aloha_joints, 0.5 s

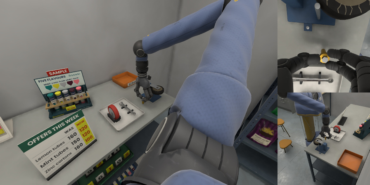R joints 19 120 -38 123 -64 18 -50, 385 -701 61, -6 3 -100, -95 31 6, 12, tips 0 -19 158, 15 17 160, -15 14 160. Torso joints 595. Base. Head -62 34. Camera 94 -88 580, 39 -73 -56, -88 -47 0
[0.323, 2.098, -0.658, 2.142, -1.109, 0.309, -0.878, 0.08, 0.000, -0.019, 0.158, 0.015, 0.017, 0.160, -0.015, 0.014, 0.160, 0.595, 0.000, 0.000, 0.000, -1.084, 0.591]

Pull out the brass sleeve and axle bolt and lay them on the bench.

[0.322, 2.088, -0.672, 2.142, -1.100, 0.291, -0.875, 0.00, 0.000, -0.015, 0.156, 0.015, 0.009, 0.156, -0.015, 0.010, 0.158, 0.595, 0.000, 0.000, 0.000, -1.083, 0.591]
